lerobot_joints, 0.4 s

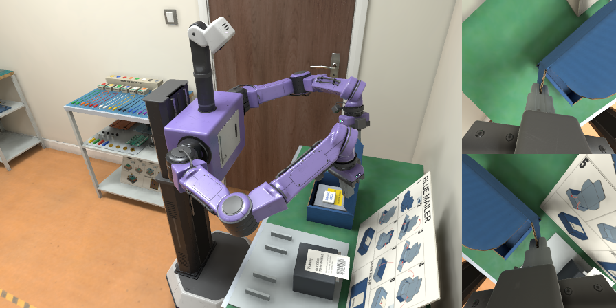R joints 87 38 113 91 -53 -119 40, 566 -133 960, 17 20 -97, 79 -61 2, 2. L joints 98 39 99 90 -50 -109 35, 565 130 960, 17 -19 -97, -78 -62 -1, 2. Torso joints 623. Base. Camera 567 -984 1641, -34 76 -55, 93 36 -7
{"right_j1.pos": 87.3, "right_j2.pos": 37.7, "right_j3.pos": 113.3, "right_j4.pos": 90.7, "right_j5.pos": -52.6, "right_j6.pos": -119.1, "right_j7.pos": 40.0, "right_grip.pos": 2, "left_j1.pos": 98.1, "left_j2.pos": 39.4, "left_j3.pos": 99.0, "left_j4.pos": 90.4, "left_j5.pos": -49.6, "left_j6.pos": -108.6, "left_j7.pos": 35.4, "left_grip.pos": 2, "t1.pos": 622.6, "forward.pos": 0.0, "left.pos": 0.0, "turn_left.pos": 0.0}

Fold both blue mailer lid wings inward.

{"right_j1.pos": 92.0, "right_j2.pos": 37.8, "right_j3.pos": 107.1, "right_j4.pos": 95.1, "right_j5.pos": -55.1, "right_j6.pos": -116.3, "right_j7.pos": 64.7, "right_grip.pos": 0, "left_j1.pos": 102.5, "left_j2.pos": 38.6, "left_j3.pos": 93.8, "left_j4.pos": 94.7, "left_j5.pos": -52.3, "left_j6.pos": -106.2, "left_j7.pos": 60.4, "left_grip.pos": 0, "t1.pos": 623.0, "forward.pos": 0.1, "left.pos": 0.0, "turn_left.pos": 0.0}
